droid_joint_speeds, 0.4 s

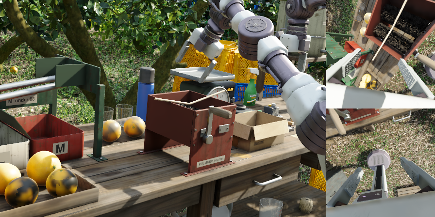R joints 155 23 -121 104 -77 56 161, 418 -157 1205, 0 0 -100, 0 -100 0, 104. L joints 121 -20 123 13 84 35 19, 705 17 1189, 49 5 -87, -84 -22 -49, 104. Torso joints 678. Camera -446 1192 1461, 71 -66 -25, -66 -75 8

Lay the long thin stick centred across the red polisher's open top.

done
